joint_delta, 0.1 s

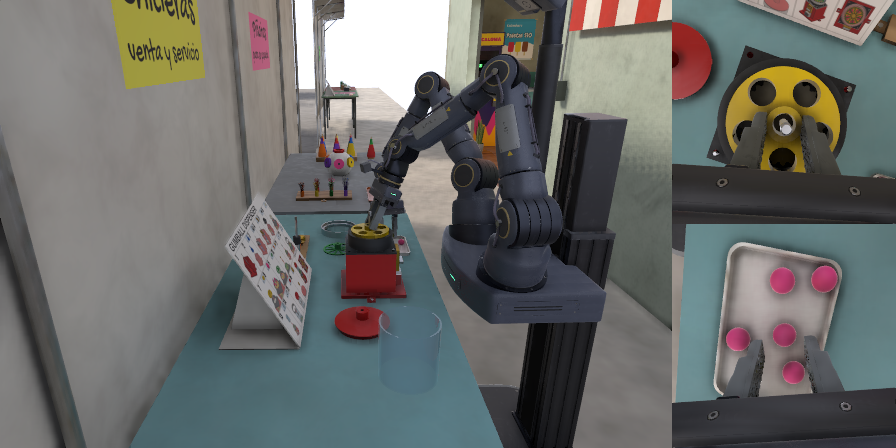R joints 50 27 12 120 -26 33 -121, 299 -363 47, -5 20 -98, 97 25 0, 36. L joints -85 50 -44 105 -3 39 64, 384 -75 196, 39 10 -91, 23 -97 0, 30. Torso joints 502. Base. Camera 484 1148 641, 0 -94 -34, -100 1 -2

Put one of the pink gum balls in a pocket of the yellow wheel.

R488523486506483472519500 L507516507509505476504471 B500500500
